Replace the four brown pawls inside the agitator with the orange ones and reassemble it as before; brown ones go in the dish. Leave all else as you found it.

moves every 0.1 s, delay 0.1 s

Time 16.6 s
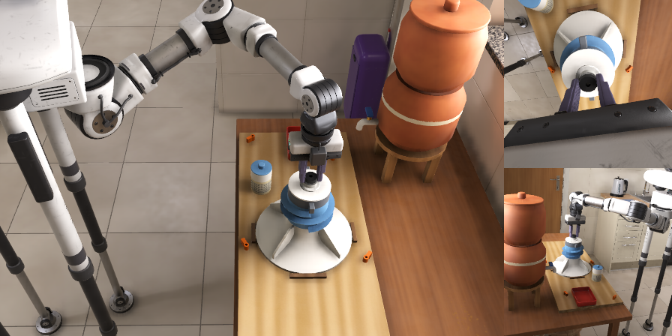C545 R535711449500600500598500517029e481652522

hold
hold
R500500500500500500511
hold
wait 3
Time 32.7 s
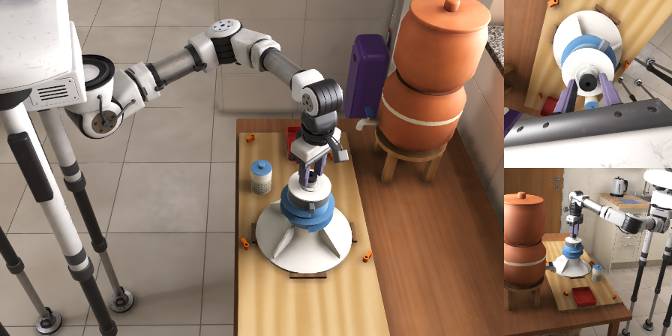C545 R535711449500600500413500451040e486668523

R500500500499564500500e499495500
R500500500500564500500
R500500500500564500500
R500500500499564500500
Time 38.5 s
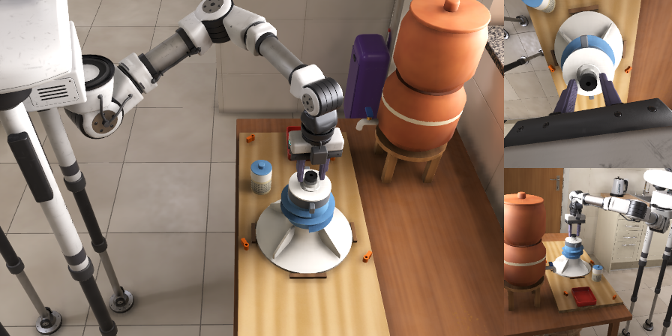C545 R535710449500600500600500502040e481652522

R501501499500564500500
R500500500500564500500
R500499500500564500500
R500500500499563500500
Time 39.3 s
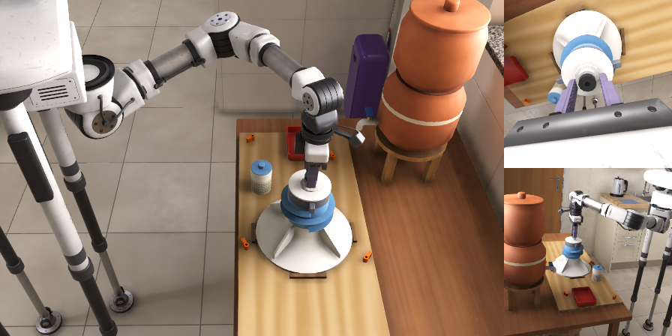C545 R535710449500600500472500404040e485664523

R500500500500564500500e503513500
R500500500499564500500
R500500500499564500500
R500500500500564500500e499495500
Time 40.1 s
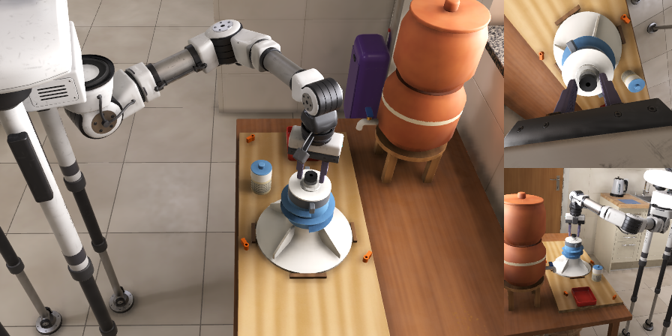C545 R535710449500600500407500537040e486668523

R500500500500563500500e499492499
R500499500500563500500
R500500500499564501500
R500500500500564501500
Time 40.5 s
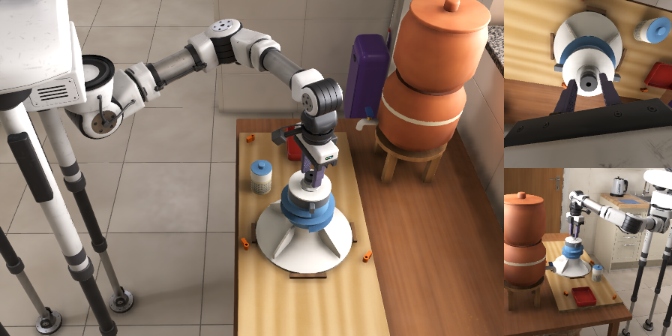C545 R535710449500600500469500595040e486667523

R500500500500564500500
R500500499499564500500
R500500500499551500483
R500500500500527500500
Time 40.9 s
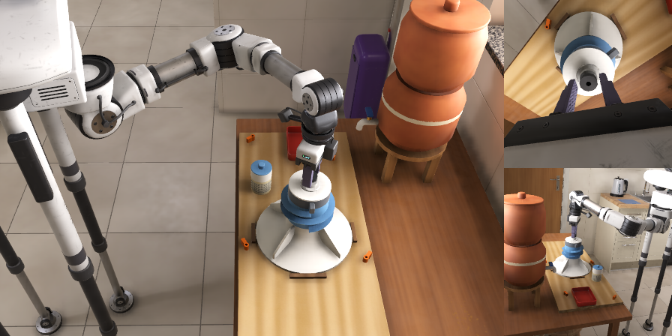C545 R535710449500600500554500584040e487671523

R500500500
hold
hold
hold
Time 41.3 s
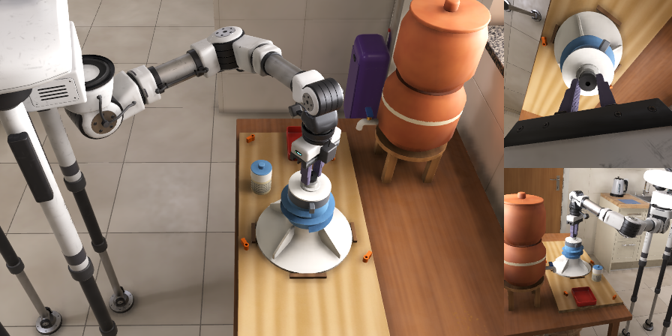C545 R535710449500600500573500569029e487672523

R500500500500487500491
R500500500500463500500e497490502
R500500500500444500500e494476502
R500500500501437500500
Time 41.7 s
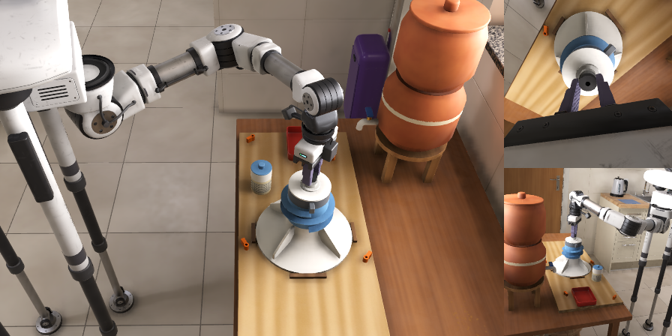C545 R535710449500600500547500588029e486670523

R500500500501436500500
R500500500501436500500
R500500500501436500500
R500500500501436500500
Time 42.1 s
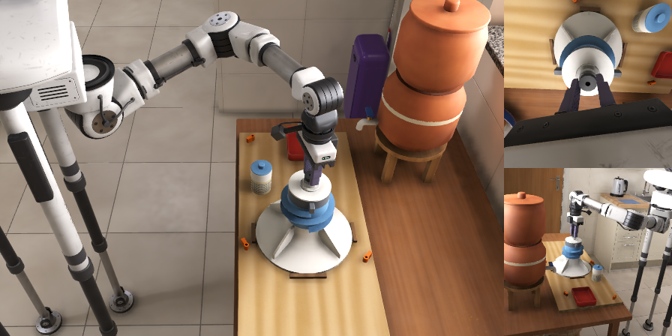C545 R535710449500600500462500593029e484663523

R500500500501436500500e498491499
R500500499501436500500
R500500499501436501500
R500500499501436501500
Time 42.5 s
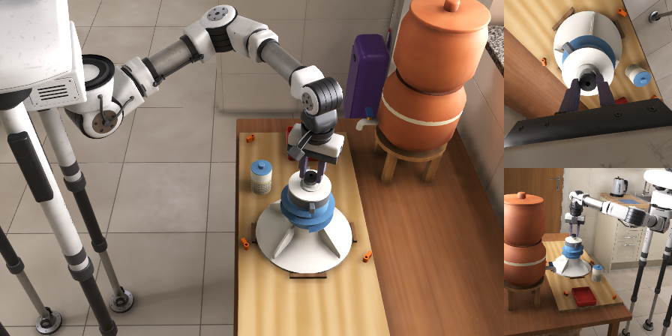C545 R535710449501600500404501529029e483658523

R500500499500436500500
R500500500500436500500e497491499
R500500500500436500500
R500500500500436500500e501504501
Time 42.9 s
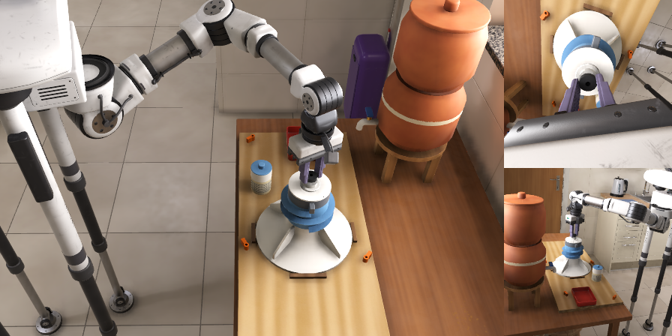C545 R535710449500600500417500444029e482653522

R500500500501436500500
R501500500501436500500e501503500
R501500500501436500500e501503500
R501500500501436500500
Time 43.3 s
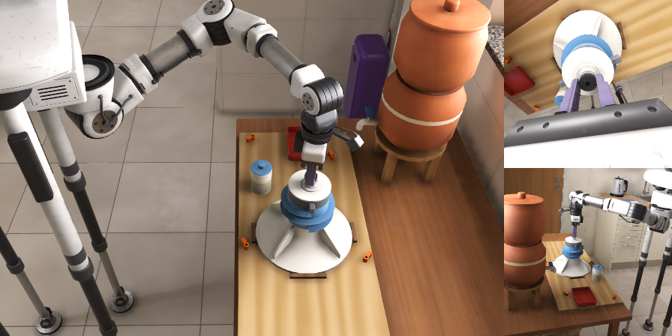C545 R535710449500600500491500400029e482653522

R501500500501436500500e501501499
R501500500501436500500e501501499
R500500500501436500500e500498499
R500500500501436500500e501500499
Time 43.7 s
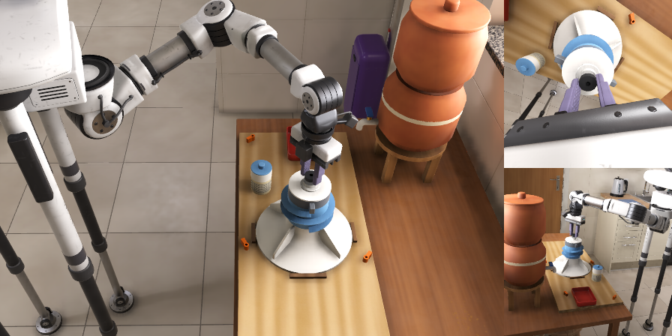C545 R535710449500600499571499430029e482654523

R500499501501436501500
R500498500501437501500
R500498500501450500500
R500498500501473500500e499495498
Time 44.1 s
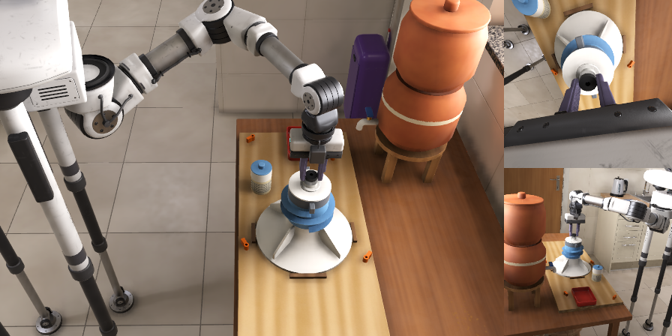C545 R535710449500600500600500510029e481651522

hold
hold
hold
R500499500
R500497500
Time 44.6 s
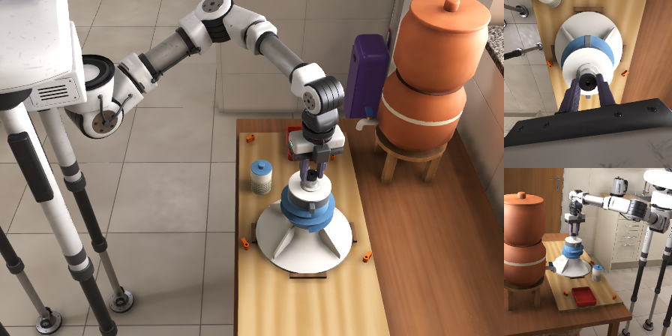C545 R535709449500600500597500523029e481650521

R500493500
R500490501
R501486507
R503485515
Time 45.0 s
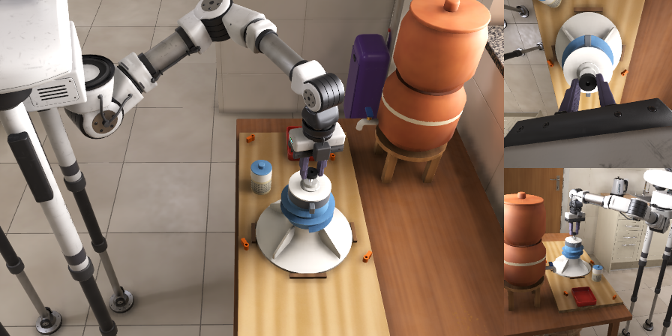C545 R535707449500600500597500523029e481649521

R506491529500501500500
R508501541500502500500
R509515549500504500500
R510526552500504500500
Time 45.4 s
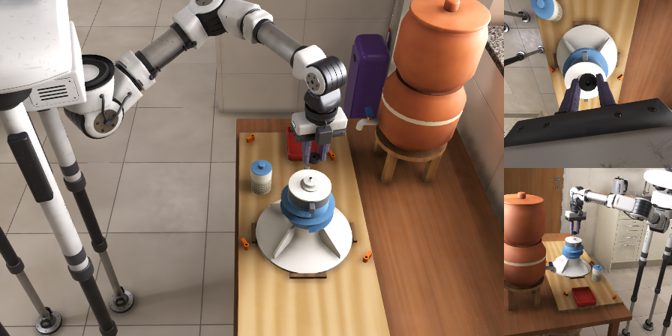C545 R537704459500600500598500522029e477648526

R509537549500505500500
R508543545500505500500
R507549538500505500500
R506553533500505499500
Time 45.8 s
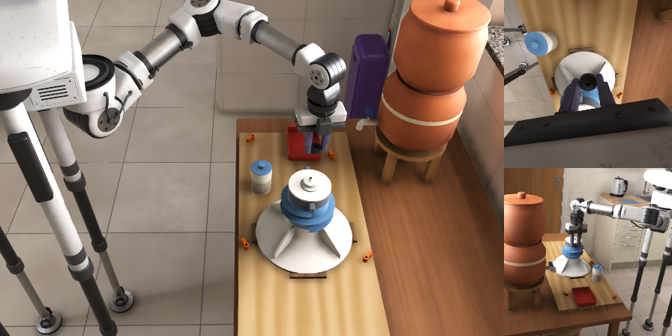C545 R541717479500600500599500515029e472656537

R505557526500505499500
R504558521500505500500
R503557515500504500500e502535506
R502555510500504500500e503532503
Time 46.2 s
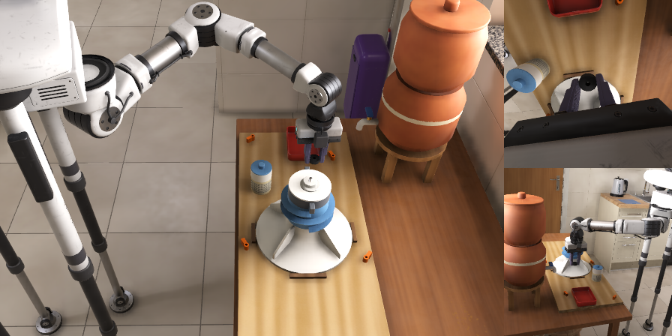C545 R543739490500600500600500508029e471668542

R501546506e501524502
R500535503e503518499
R500524501
R500516500
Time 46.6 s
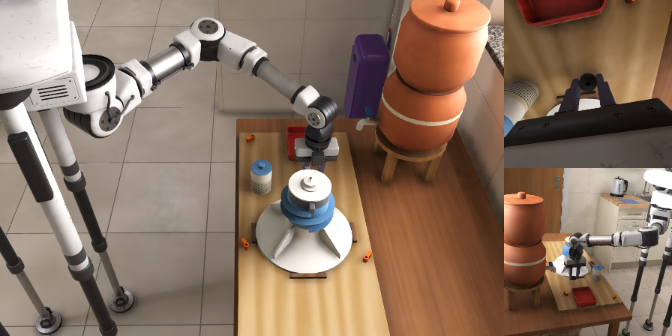C545 R544758494499600500600501505029e472678543

R500510500
R500506500
hold
hold
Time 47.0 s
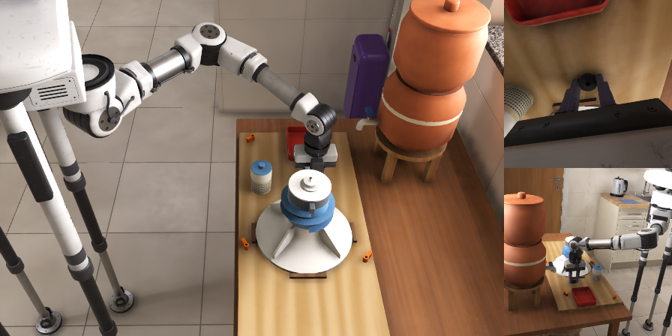C545 R544763494500600500600500505029e472681542

R500501500
hold
hold
hold
R500500500
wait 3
R500500500500500500513
hold
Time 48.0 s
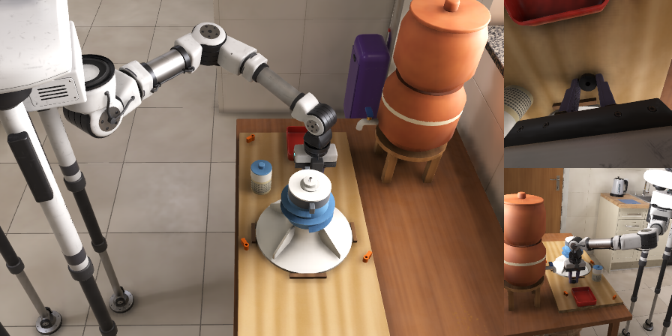C545 R544763494500600500600500505029e472681542

hold
hold
R500498500
R500492500
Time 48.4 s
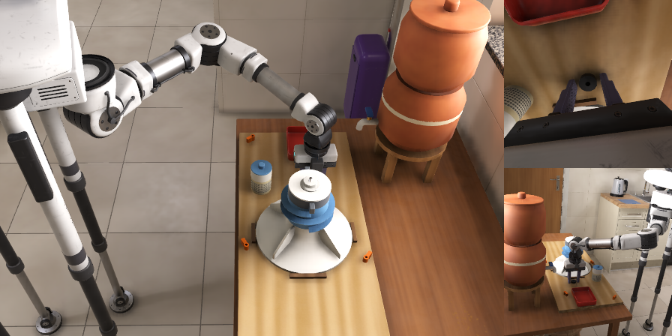C545 R544763494500600500600500505042e472681542

R500483500500501500500
R500467498500502500500
R499452496500503500503
R499440490500505500500
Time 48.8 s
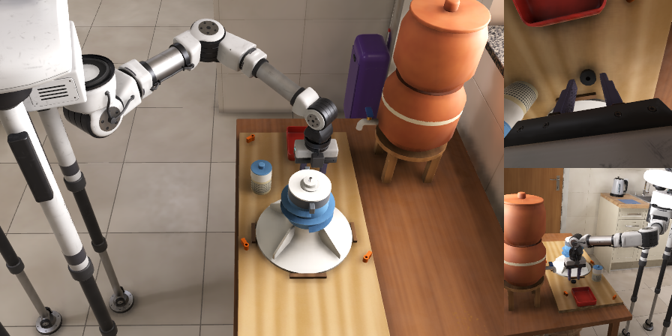C545 R544756494500600500600500504042e471677543

R497436485500507500500
R496436477500509500500
R494438470500509500500
R493444461500510500500
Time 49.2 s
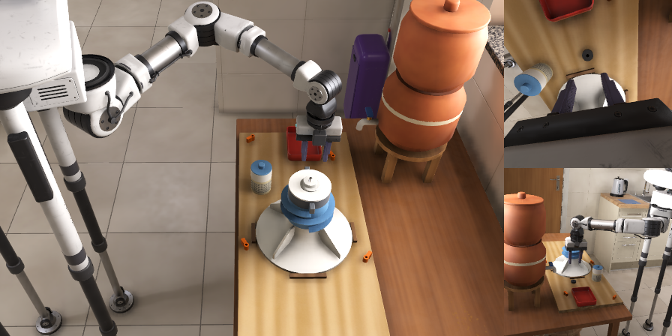C545 R543731488500600500600500495045e470664541

R491450454500510501500
R490460446500509501500
R489470443500507500500
R490484445500506500500e519494473
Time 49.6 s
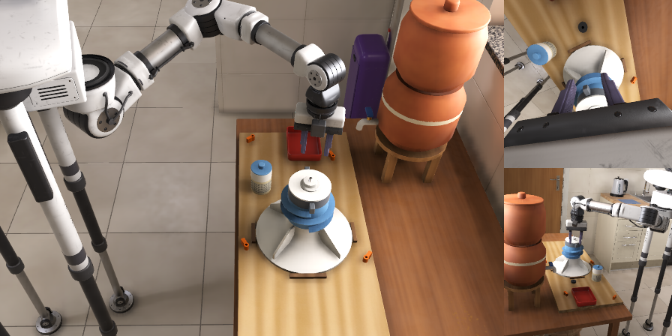C545 R539710470500600500598500481045e474654533

R491496453500505500500
R494505468
R496508482
R498506493
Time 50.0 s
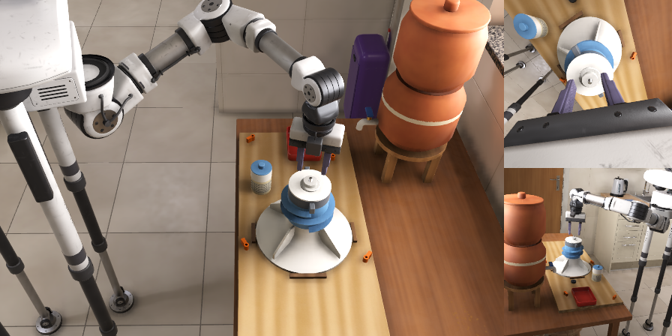C545 R535707451500600500597500475045e481652523

hold
hold
hold
R501504500
R502508500
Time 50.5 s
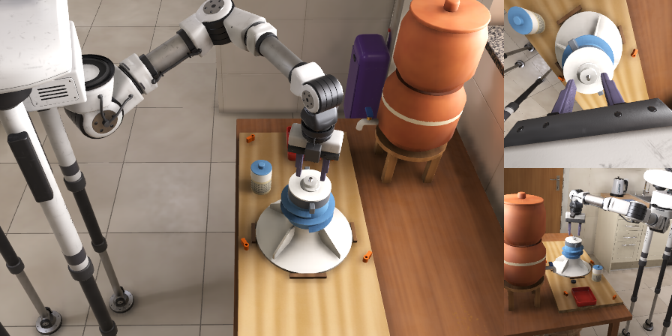C545 R535709449500600500597500475045e482652522

R502512500
R501512500
R500510500
R499506500500500500479
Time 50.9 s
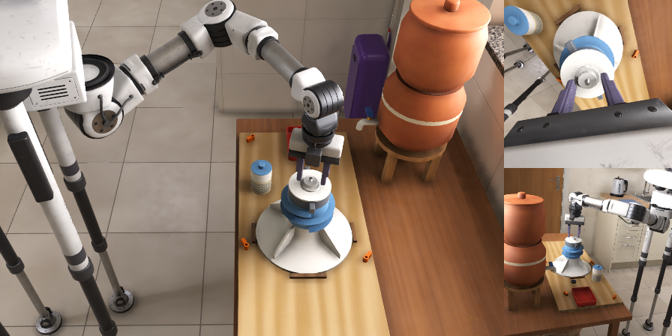C545 R535713449500600500597500475045e483655522

hold
hold
hold
hold
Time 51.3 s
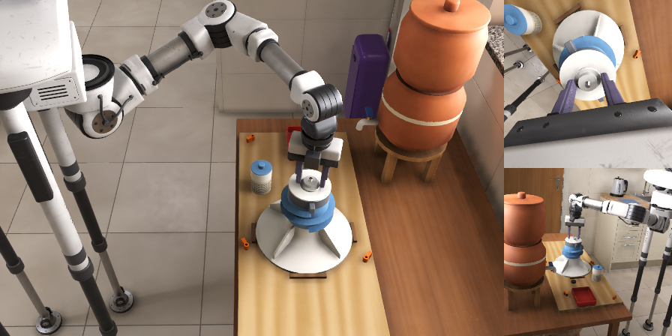C545 R535714449500600500597500475041e483655523

hold
hold
R501496500500500500491
R501491500
R500482500
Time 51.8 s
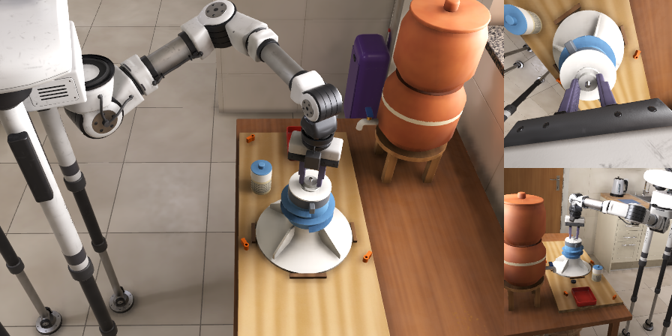C545 R535714449500600500597500475030e482655523

R501476498
R504475491
R508479480
R514488464
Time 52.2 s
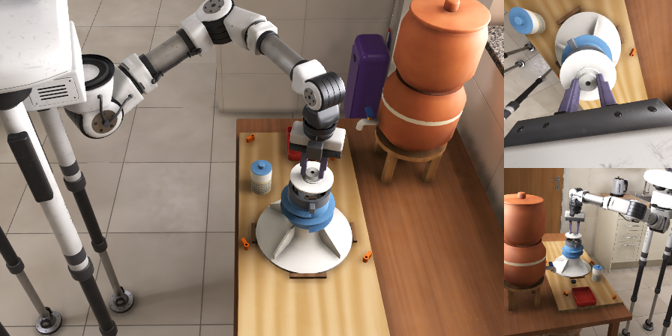C545 R536705447500600500597500475030e483650518

R518497451
R521509443
R521519442
R520530445
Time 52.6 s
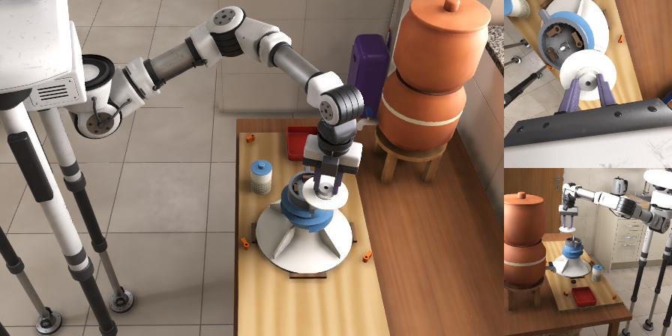C545 R543704427500600500597500475030e492653498

R518538450
R516547458
R513554465
R510560474
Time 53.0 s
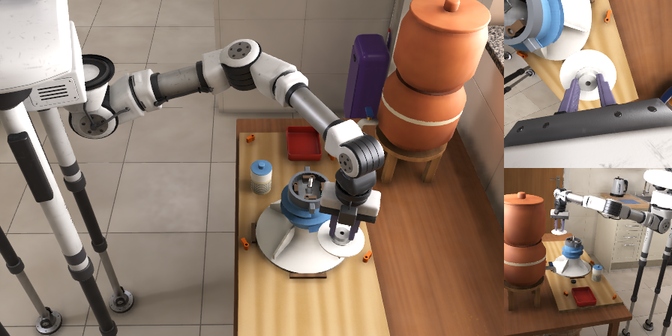C545 R549717410500600500597500475030e497660483

R507563481
R505563487
R503560492
R501551496
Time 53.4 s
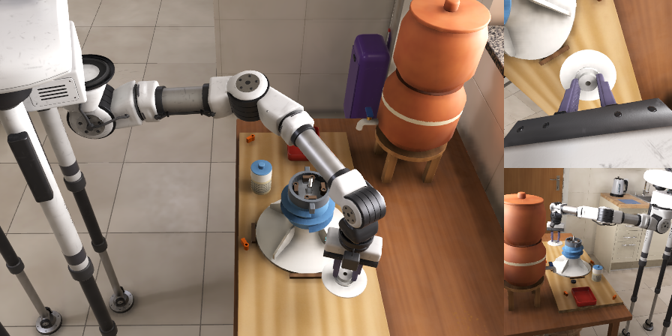C545 R552741401500600500597500475030e500673474

R500539499
R500526499
R500517500500501500500
R500510500
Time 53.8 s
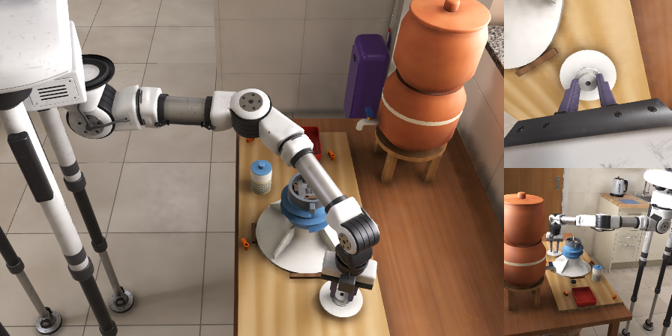C545 R553758400500600500597500475030e500682471

R500506501
hold
hold
R500500500
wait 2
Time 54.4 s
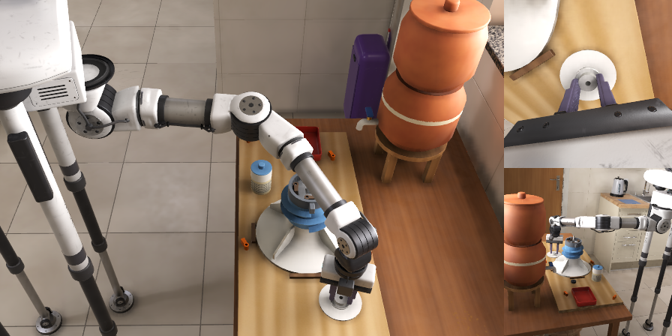C545 R553761400500600500597500474030e500684471

hold
R500500500500500500514
hold
hold
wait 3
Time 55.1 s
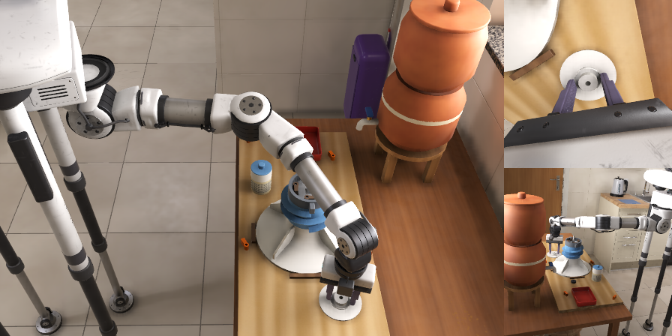C545 R553761400500600500597500474044e500684471

R500498500
R500494501
R498485503
R493473507
R485460512500500500540
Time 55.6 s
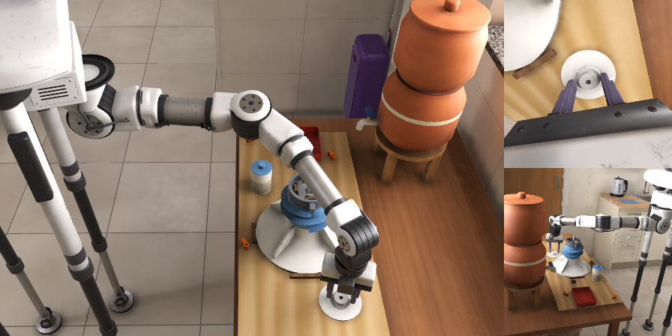C545 R553758400500600500597500474044e500682472

R478451521500500500540
R474447529500499501540
R474447536500499501540
R475448540500500501540
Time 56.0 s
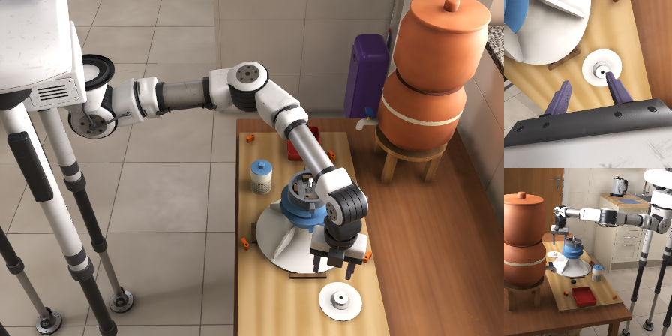C545 R545740408501600500597499475068e499670485

R478451544500500501528
R482453548
R486457552
R491462553
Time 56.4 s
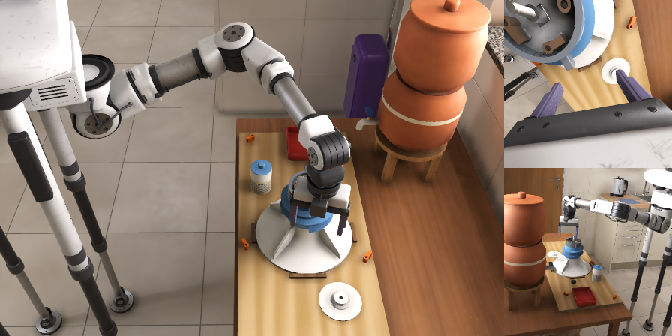C545 R536720425501600499597499475101e492656504

R496472550e479494538
R501483543e487510531
R503495530e493514521
R503501517
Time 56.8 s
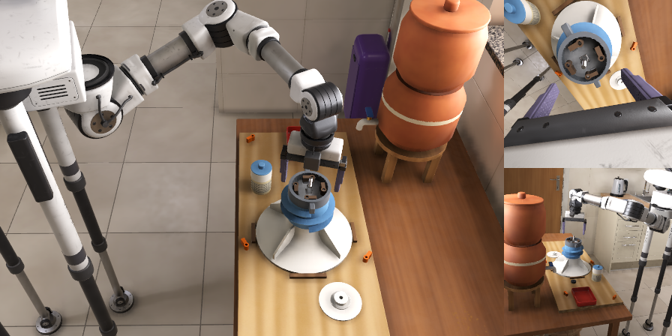C545 R534708445500600500597500475110e483653520

R501502506
hold
hold
R500506499
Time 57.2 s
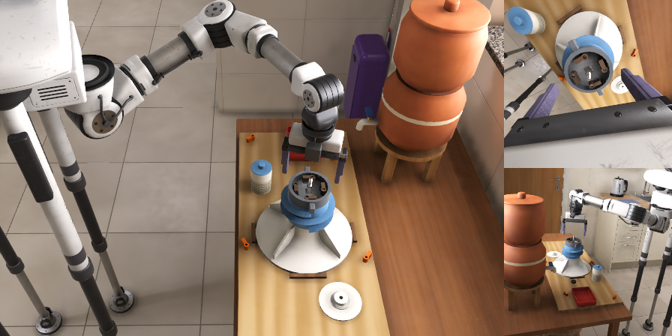C545 R535709449500600500597500475110e482655523

R501512499
R501521499
R501526499
R500525500
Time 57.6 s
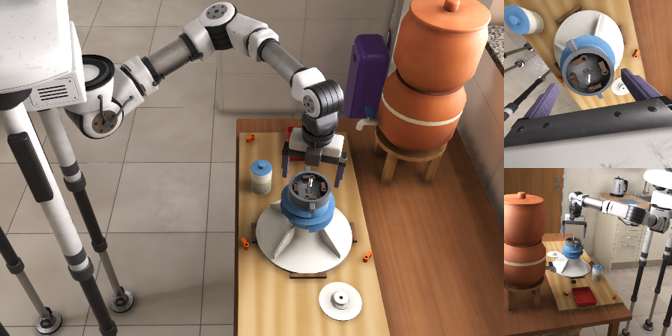C545 R535713449500600500597500475110e483657523

R500519500
R500512500
R499507500500501500484
hold
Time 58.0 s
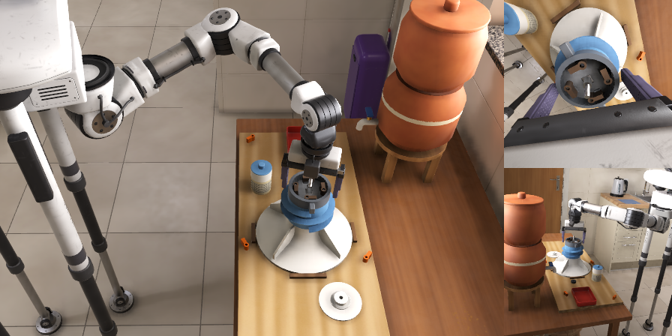C545 R535721449500600500597500475110e484660523

R500501500
hold
hold
hold
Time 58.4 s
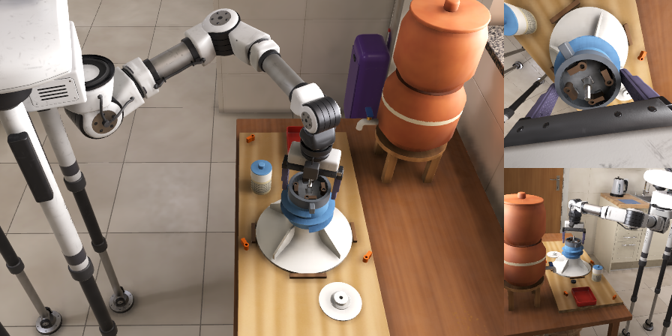C545 R535722449500600500597500474100e484661523

hold
R500497500500500500492
R500494500
R500487500
R500481500
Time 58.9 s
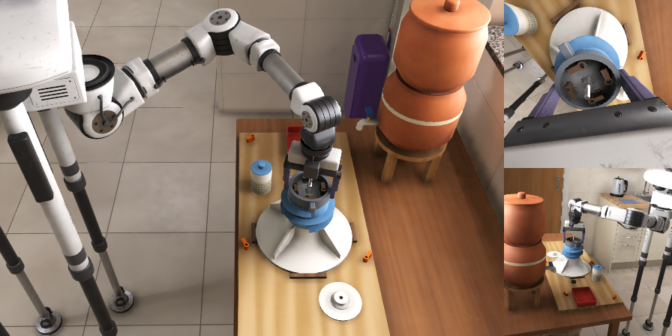C545 R535721449500600500597500474099e484660523

R500474500
R501469499
R501469490
R501474477500501500500
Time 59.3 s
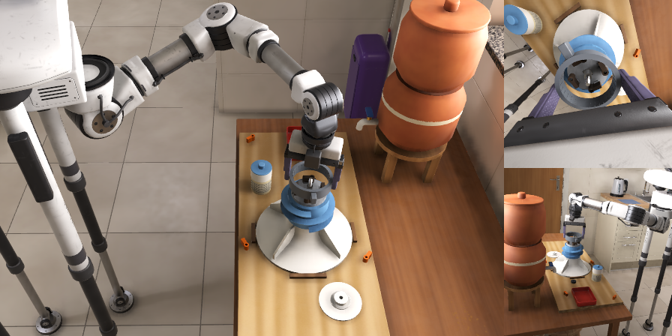C545 R535712449500600500597500474099e483656522

R499486460500503500500
R495499447500505500500e519500463
R489515443500506500500e520508463
R484528446500507499500e519514466
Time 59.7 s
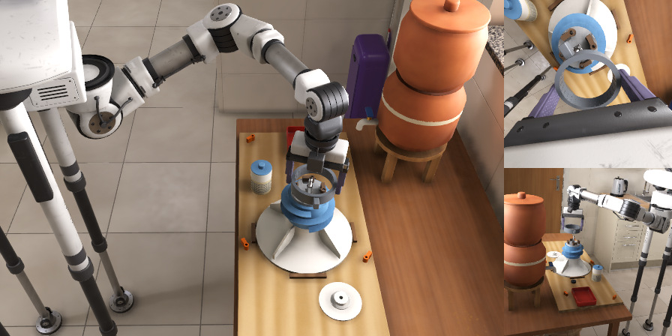C545 R534705435499600500596501471099e488653511

R480537452500508499500
R477543457500508500500
R476547463500508500500
R476551467499508500500
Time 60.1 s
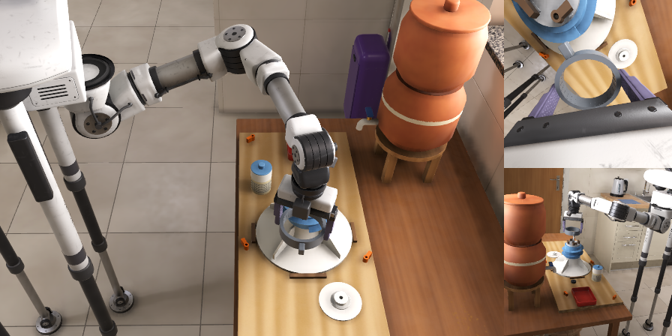C545 R527718415500600501592500461099e494659499

R476553472499507500500
R476554476500507500500
R479553481500506500500
R482551486499505500500
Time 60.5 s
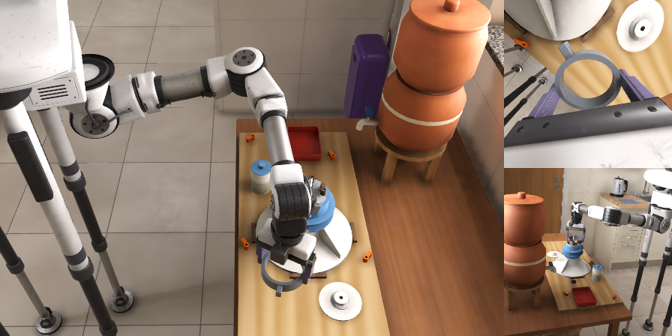C545 R517740403500600500588500452099e498668490

R487542492499503500500
R492532496
R497522498500501500500
R499516499
